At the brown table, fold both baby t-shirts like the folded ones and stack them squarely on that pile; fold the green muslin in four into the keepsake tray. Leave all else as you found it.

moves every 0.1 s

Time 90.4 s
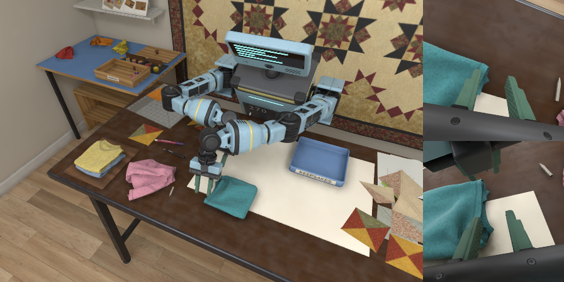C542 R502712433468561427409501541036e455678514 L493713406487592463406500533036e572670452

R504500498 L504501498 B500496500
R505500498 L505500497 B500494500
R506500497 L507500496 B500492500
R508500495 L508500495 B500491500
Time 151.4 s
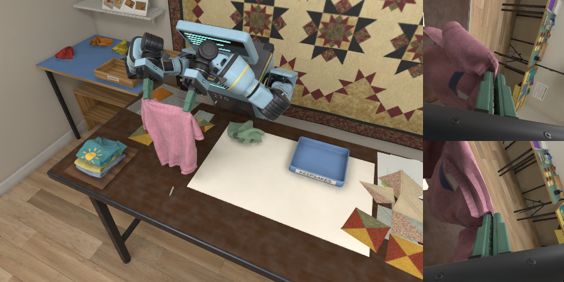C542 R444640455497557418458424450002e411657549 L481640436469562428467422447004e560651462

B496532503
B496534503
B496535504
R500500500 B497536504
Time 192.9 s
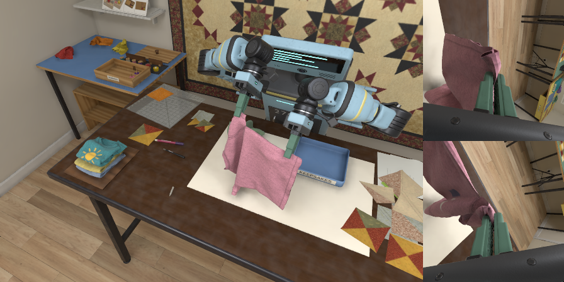C542 R522637425468571437450431448005e498635514 L560653395468575442449435444004e647644430

hold
hold
hold
hold
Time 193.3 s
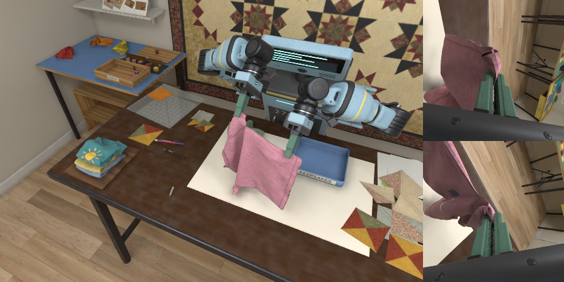C542 R522637425468571437450431448005e498635514 L560653395468575442449435444004e647644430

hold
hold
hold
hold
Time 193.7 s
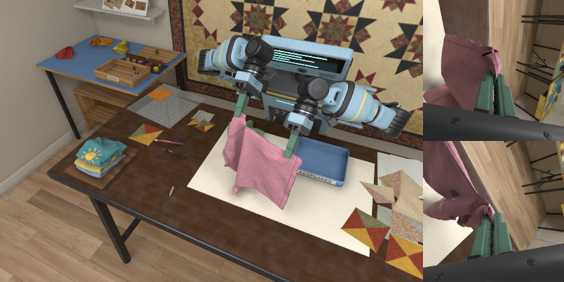C542 R522637425468571437450431448005e498635514 L560653395468575442449435444004e647644430

hold
hold
hold
hold
hold
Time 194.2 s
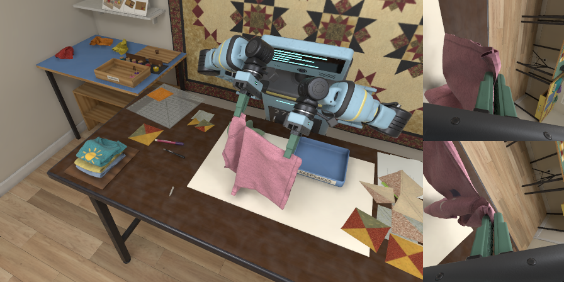C542 R522637425468571437450431448005e498635514 L560653395468575442449435444004e647644430

hold
hold
hold
hold
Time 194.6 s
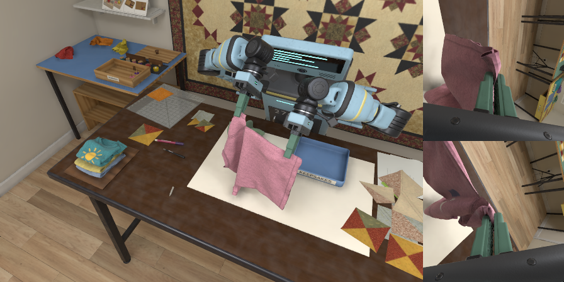C542 R522637425468571437450431448005e498635514 L560653395468575442449435444004e647644430

hold
hold
hold
R496499497499499501500 L497499499499499502500
R492499494498498503500 L494499497498497503500
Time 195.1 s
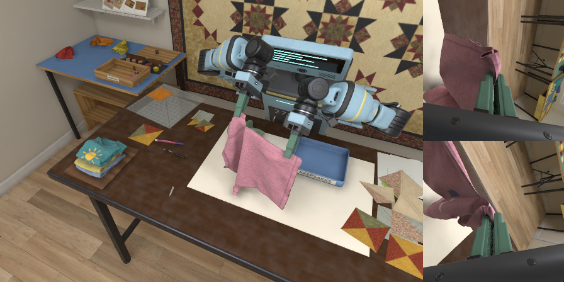C542 R521637425468570436451430448005e498635514 L559653395467574442450434444004e647644430

R489499492498498504500 L493499496497497504500
R489499491497498504500 L492499496496497505500
R489499491497498504500 L492499496496497505500
R488499491497498504500 L491499496497497505500
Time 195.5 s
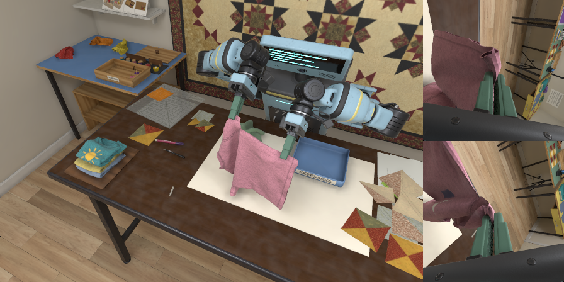C542 R517637421466566433457426449005e497636515 L556653393465569436457428446004e646644430

R486499490497498505500 L490499495497497505500
R485500490497498505500 L489499495496497505500
R485500489496498505500 L489499494496497505500
R485499490496498505500 L489500494496497505500
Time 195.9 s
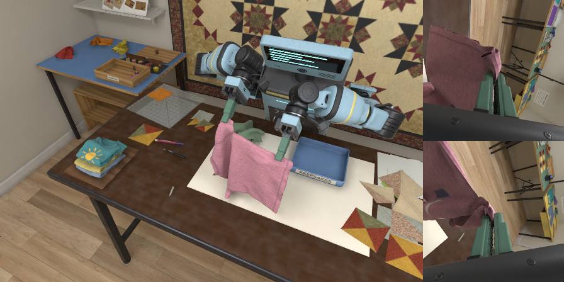C542 R510637416464560428464420452005e495638515 L551652391463562431465422448004e643645430

R484499490497498505500 L488500495496498505500
R483500489497498505500 L487500494496499504500
R483500489496498505500 L487501493495499503500
R483500489496498505500 L485501493495499503500
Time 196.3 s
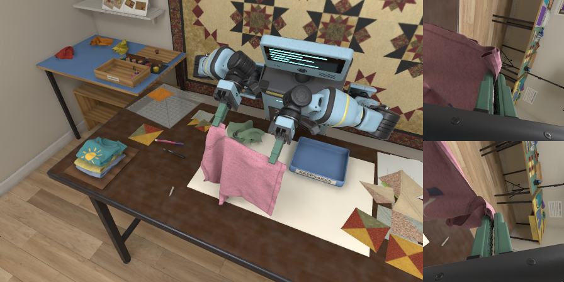C542 R503636411462553424472415455005e493641515 L546653388462555426471417453004e639647431

R480501488496498505500 L483501493495499504500
R477503488496499505500 L481503493495500504500e487501504
R477505488496499505500 L479507492495500503500
R477506488496499505500 L479507492495500503500
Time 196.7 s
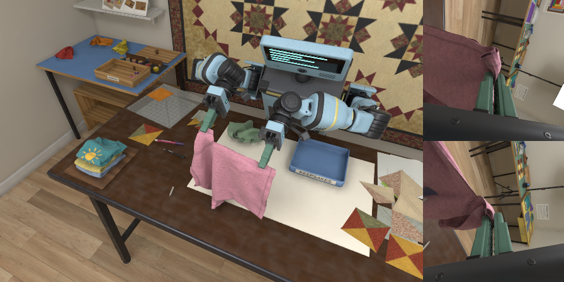C542 R494638406460546420479411460005e491644515 L538654384460547422475412459004e633648432

R479509489496499505500 L480509493495500503500
R483510491497499505500 L484511494496500502500
R489512494499498504500 L490512497
R496514498501498503500e495504504 L496515500
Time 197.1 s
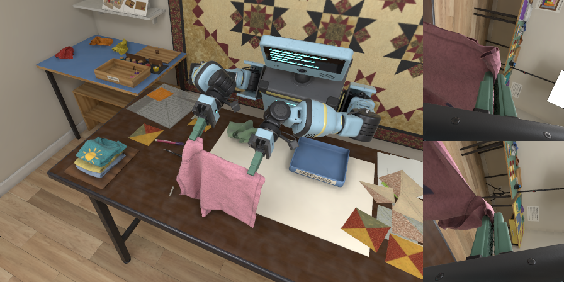C542 R486642402459540418486408463005e488649515 L531659382459542419478409464004e628652433

R502520503504498503500 L502519502501500499500
R505525506506498503500 L505523504503500498500
R507530508508497502500 L507527505505500497500
R509529510508497502500 L508526506506500497500
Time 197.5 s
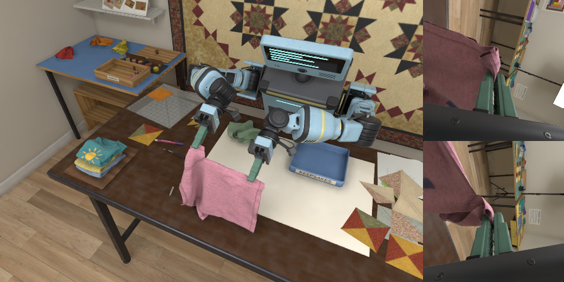C542 R488653404460545420492411455005e485651517 L532668383460547421475412460004e630655431

R510525511508498502500 L509522507506500497500
R511521511508498501500 L509518508506500497500
R512518512508497500500 L511516508506500497500
R513517513507497500500 L512515508505500497500
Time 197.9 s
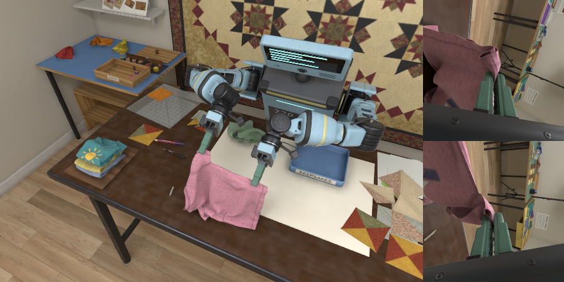C542 R493663409462553424495417444005e483653519 L536677386462555426472417452004e633658428

R515515513507498500500 L513514508505500497500
R517514513508498499500 L514512509506500497500e512500496
R518513513508498499500 L516511509506500496500e511497497
R518513513507498499500 L516511509506500496500
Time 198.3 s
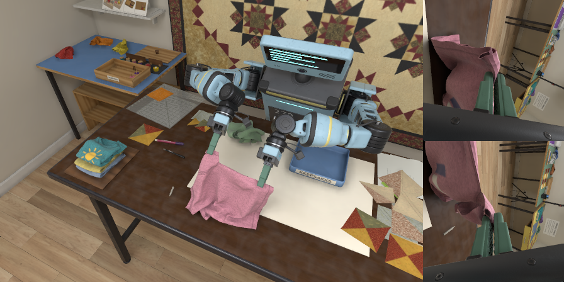C542 R500669415465561429497424435005e483653520 L542683391465563431468422446004e638659427

R518513513507498499500e501496501 L515511509506500497500
R517513513507498499500e501496501 L515512509506500497500
R517512512506498499500e502497499 L515511508505500497500
R516512511506499499500 L515511508505500497500
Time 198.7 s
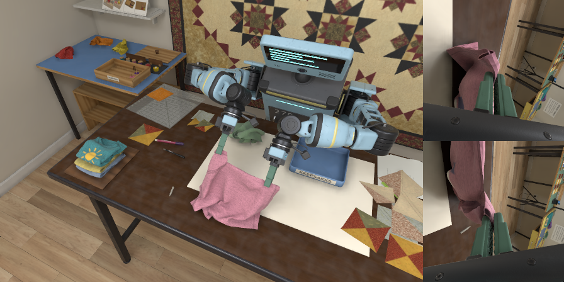C542 R508675421468568434498430428005e483651520 L549688395467570437465429439004e643660425

R516512511506499499500 L514511508505500497500
R516512511505498498500 L514510507504500497500
R515512510505499498500 L514510507504500497500
R515511510505499499500 L514510508505500498500
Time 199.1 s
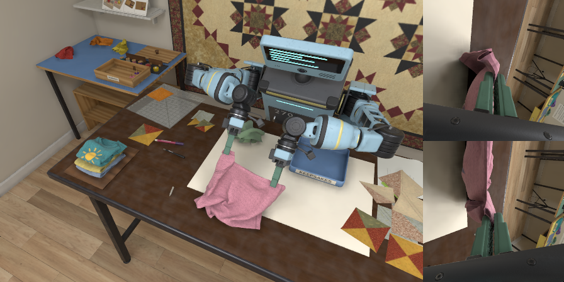C542 R514680426470574440498436423005e484651519 L555693398470576442462435435004e647661424

R515510509505499499500 L514510507505500498500
R515509509505499498500 L514509506504500498500
R514509508504499498500 L513508506504500498500
R514509508504499499500 L512508507503500498500
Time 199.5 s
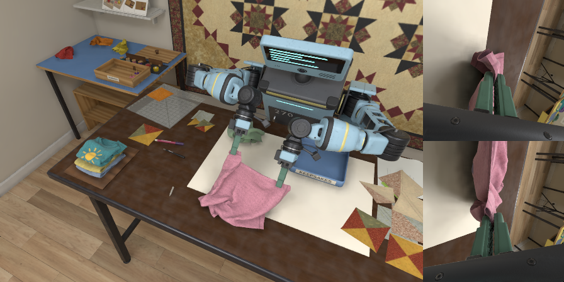C542 R521684430473578444498442419005e485652517 L561697402472580447460440430004e652663422

R514509508504499499500 L512508506503500498500
R513508507504499499500 L512507506503500497500
R511507506504499499500 L512507505503500498500
R511506506503500498500 L510506505503500498500
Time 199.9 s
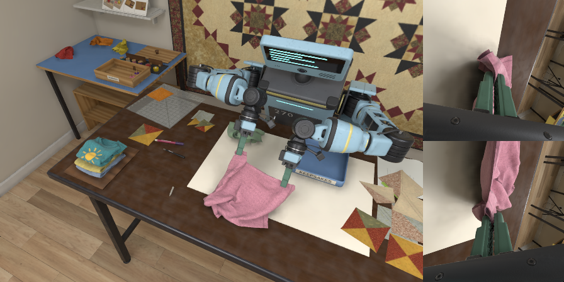C542 R526688433474582449499447415005e486652515 L566700404474583451459444428004e656664422

R511506506502500498500 L509506505503500498500
R509505505502500499500 L508505504503500499500
R505503503 L506503502
R502501501501500500500
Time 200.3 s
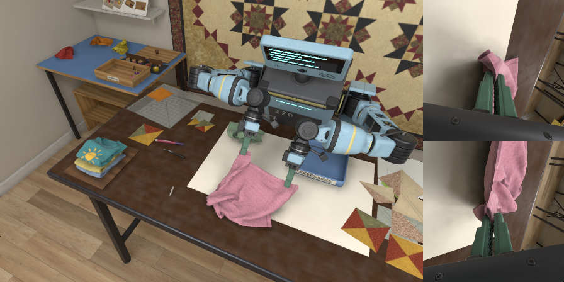C542 R530690436476584451498449414005e487652514 L570702406476585454458448426004e658665421

hold
L499500500
hold
hold
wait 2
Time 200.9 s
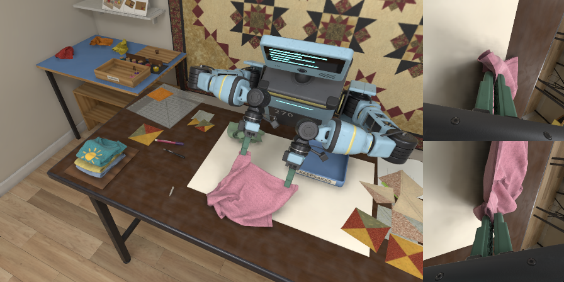C542 R530690436476584452498450414005e487652514 L570702406476585454458448426004e658665421

L501500501
R503503503500500499500 L504503503500500499500
R507506507501501498500 L507506506501500499500e504499500
R510508509502502498500 L509509509503500499500e506499500
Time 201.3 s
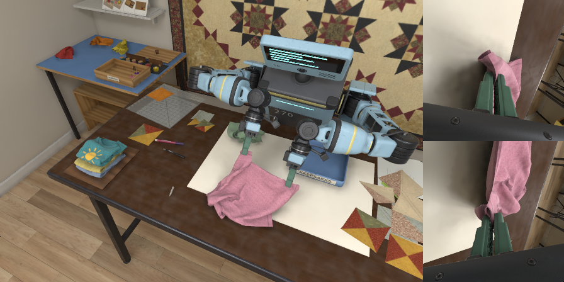C542 R532692438477585453496450413005e487652514 L572704408477586455457449425004e659665421

R511509510502502498500 L511510510503500498500
R513510512503503497500 L512511511503500498500
R514510513504503496500e501500498 L513511513504500498500
R515511514504503496500e501500498 L514511514505500497500
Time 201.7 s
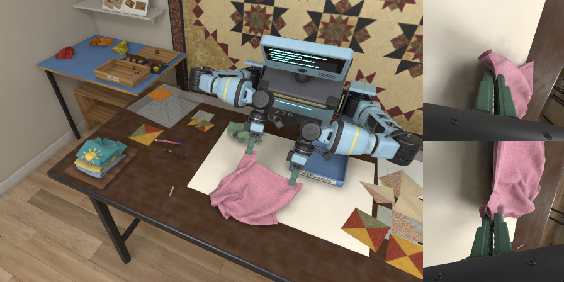C542 R538696443479588458490455411005e488653513 L577709414479589460456455422004e663667421

R515511515504504496500e502500497 L515511514505500497500
R515512516504504495500 L515511514505500497500
R516512515504504495500 L516510514505500497500
R516512515505505495500 L515509514506500497500
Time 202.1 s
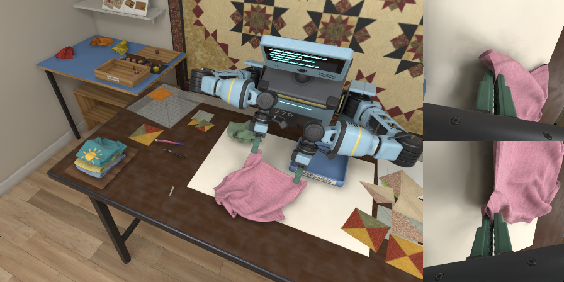C542 R545701450483592464482462410005e489653511 L583714420483593467454463419004e667669421

R516511515505505495500 L515509514506500497500
R516510516505505495500 L515509514506500496500
R515510515505505496500 L514508513506500496500
R513509513505504496500 L513507512506500497500
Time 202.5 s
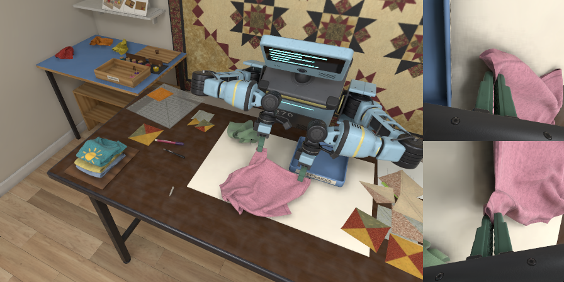C542 R551706457487595473472470409005e490655508 L590717427487596476453473416004e670671421

R512508512505504496500 L512506510505500497500
R511507511505504496500 L510504509504500497500
R509506509504503497500 L509503508504500498500
R505503505502502498500 L505502504503500499500
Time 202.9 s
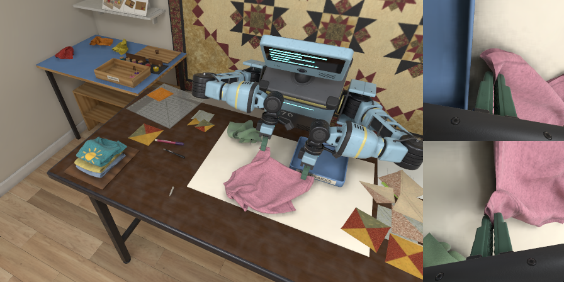C542 R555709462490597480466477409005e491657506 L594719430490598482452480415004e673672421

hold
hold
hold
L500500501
hold
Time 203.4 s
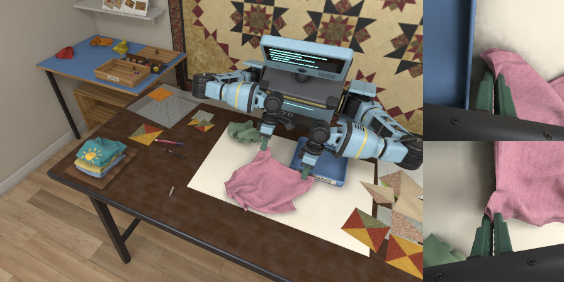C542 R556709462491598480466478409005e491657506 L594719430491598483452480415004e673672421

R500505501501501500500 L500502500501501499500
R501515502502503499500e499506498 L499507499504502497500
R502520503503504497500e499508498 L499509498506503496520
R502517503504504497500
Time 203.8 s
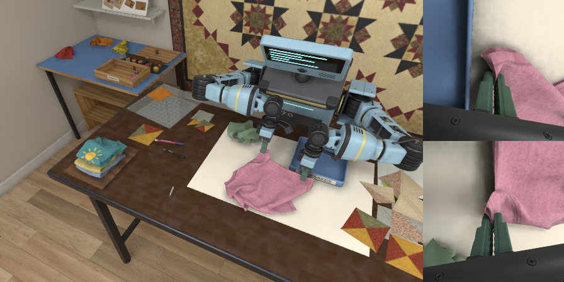C542 R556714463492598483462481410005e491659506 L594722430494599488449486415005e672674421

R502512504503503498500
R502509503501502499500
R501506502 L500497500500501500500
L500495500500502499500
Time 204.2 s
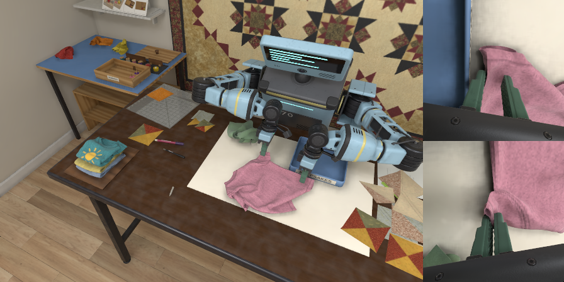C542 R557718464493599486459484410005e491661505 L594721430494599489448487416024e672674421

L500493500500503499500e500491500
L500491500500504499500e500491500
L500491500500505499500
L500490499500506499500
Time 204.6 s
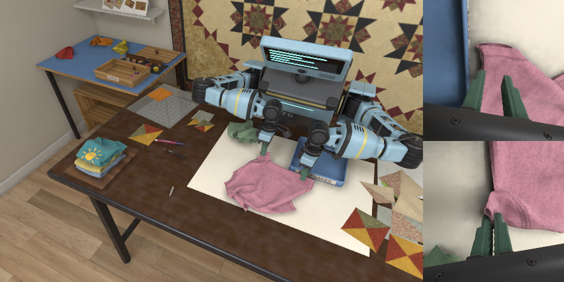C542 R557718464493599486459484410005e491662505 L594718430495599489443488419024e671671421

L500491499501506499500
L500490500501506499500
L500491500500507499500
L499491499500508499500
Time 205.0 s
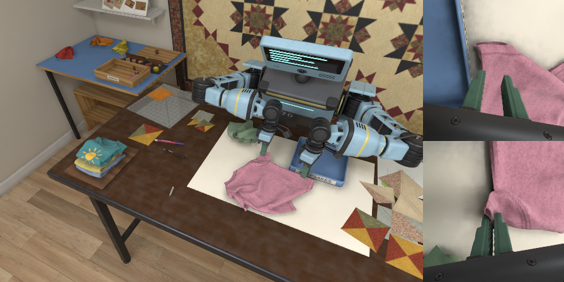C542 R557718464493599486459484410005e491662505 L594713430495599490435490425024e671669421

L499492499500508499503
L500494499500509499500
L499495499501510499500
L499495498501511498500
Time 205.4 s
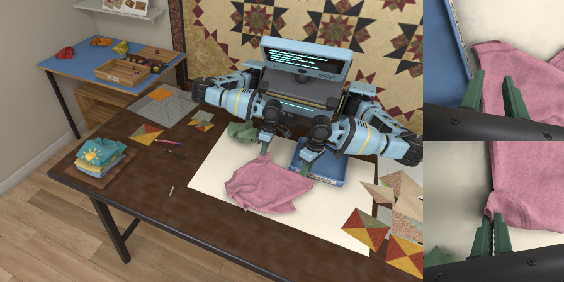C542 R557718464493599486459484410005e491662505 L593710429495600492425491435027e670668421

L498496497500512498500
L497496496500512499500
L497496495500513499500
L497496493500514499500
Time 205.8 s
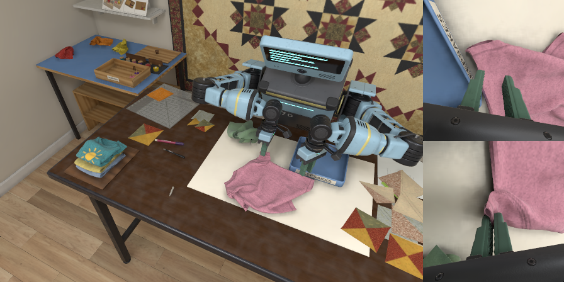C542 R557718464493599486459484410005e491662505 L592708428496600493414493450027e669668421

L496496492500515499500
L495496492500516498500
L494496492500516498500
L493497491500516499500
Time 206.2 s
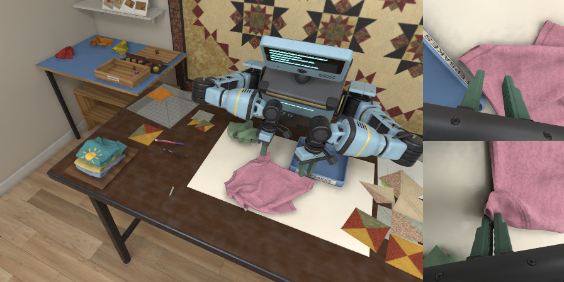C542 R557718464493599486459484410005e491662505 L590707424497600494404496472027e666668421

L494497489500517499500
L494498489500518499500
L493498489500518499503e494498500
L493498489499518499500e493495501
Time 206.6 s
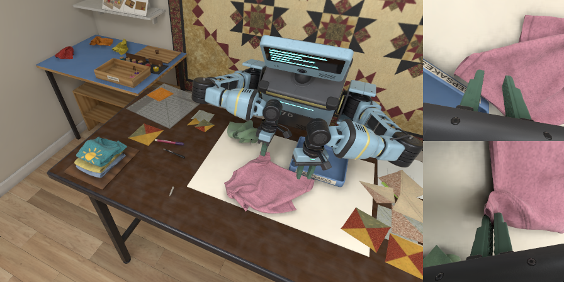C542 R557718464493599486459484410005e491661505 L588705419497600495400497499030e664668421

L493498490499518499500e492499500
L494499490500518499500e492502500
L493497490500517499500
L494501491501517499500
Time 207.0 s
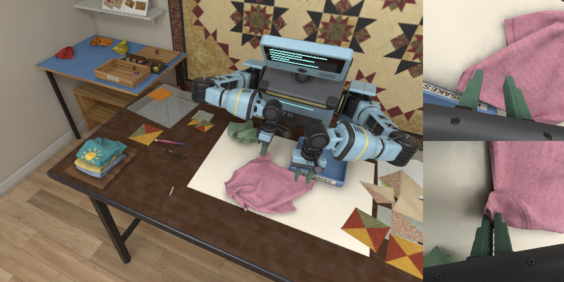C542 R557719464493599486459484410005e491662505 L585705414498600496404499526030e660668421

L494499491500517499500
L494501491500517499500
L494502491500518499500
L494503491501518499500
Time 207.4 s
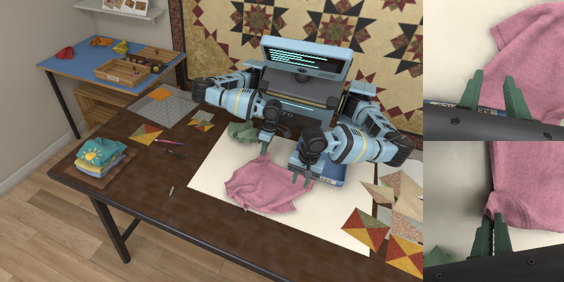C542 R557718464493599486459484410005e491661505 L582705410499600497414500551030e657668421

L494504491501518499500
L493505491501519500500
L493505492500519500500
L494505492500518499500
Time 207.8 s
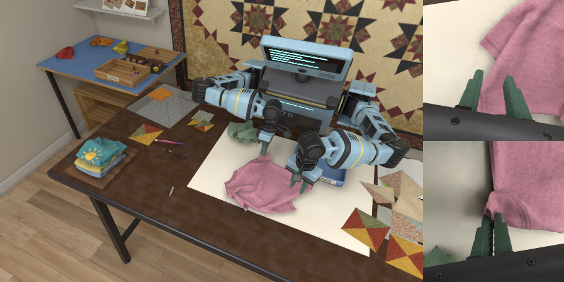C542 R557718464493599486459484410005e491661505 L579707406499600499432500574030e653670421

L494506491501517499500
L494507492501516500500
L495507493500516500500
L495507494500515500500
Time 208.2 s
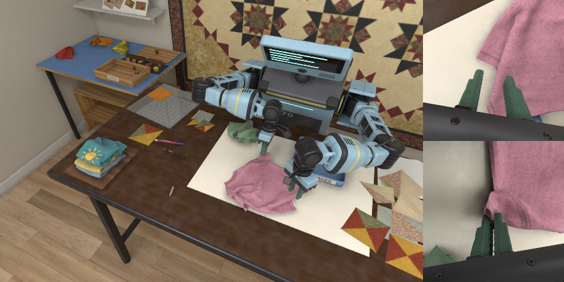C542 R557718464493599486459484410005e491661505 L577710403500600500454500589030e650671421

L495507495501513500500
L496506495501511500500
L497506496500509500500
L498506497500508500500
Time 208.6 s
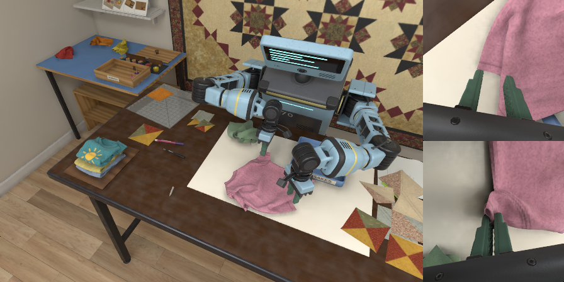C542 R557718464493599486459484410005e491661505 L575713400500600501470499595030e647673421

L499506498500507500500
L499506499500506500500
L499505500500504500500
L500505500500503500500
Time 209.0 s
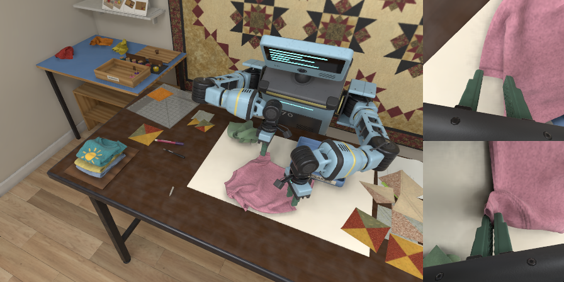C542 R557718464493599486459484410005e491661505 L575715400500600501478499598030e647674421

L500505500500503500500
L500505500500502500500
L500505500500502500500
L500505500
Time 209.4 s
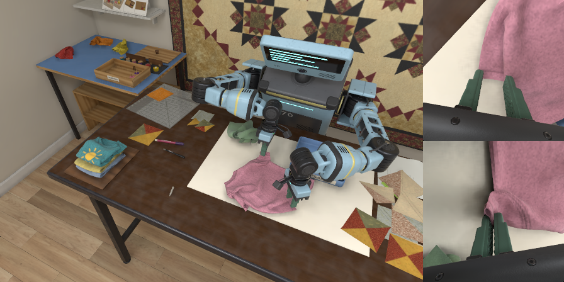C542 R557718464493599486459484410005e491661505 L575717400500600501482499598030e647675421

L500504500500501500500
hold
hold
hold
L502502497
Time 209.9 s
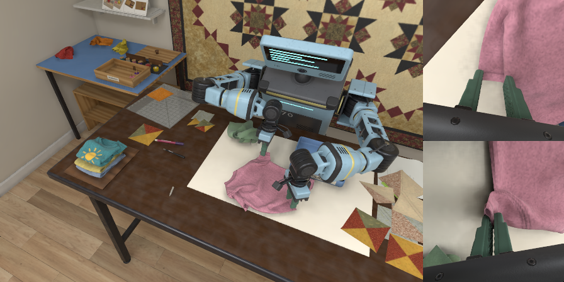C542 R557718464493599486459484410005e491661505 L575719400501600501483499599030e647676421

L503503495500500500497
L504504494
L504505494
L503507495
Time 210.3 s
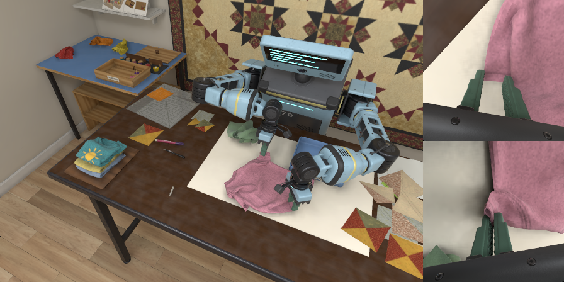C542 R557718464493599486459484410005e491661505 L577720398500600501483499599027e648677421

L501507497
L500508499
L500508500
L500508500
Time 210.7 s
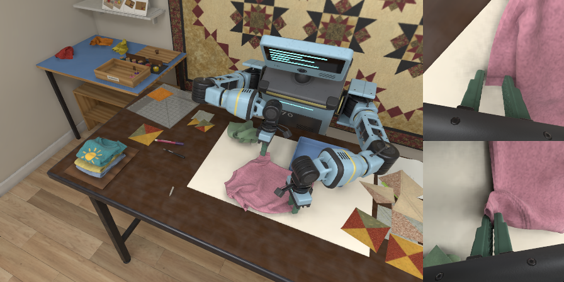C542 R557718464493599486459484410005e491661505 L577724397501600501483499599027e649679421

L500507500
hold
hold
L500503500
hold
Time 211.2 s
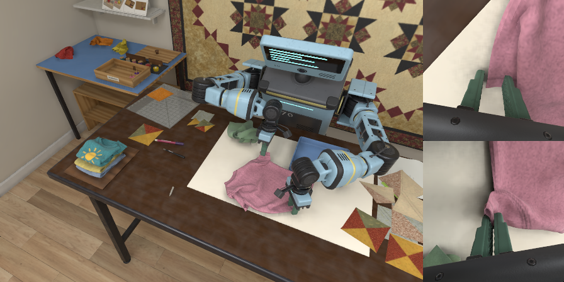C542 R557718464493599486459484410005e491661505 L577725397500600501483499599027e649679421

L500503500500500500496
hold
L500503500
L500503500500500500494
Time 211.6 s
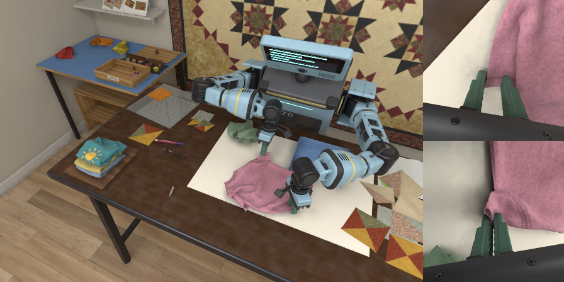C542 R557718464493599486459484410005e491661505 L577725397500600501483499599018e649679421

L500503501
hold
hold
L500503500500500500495
hold
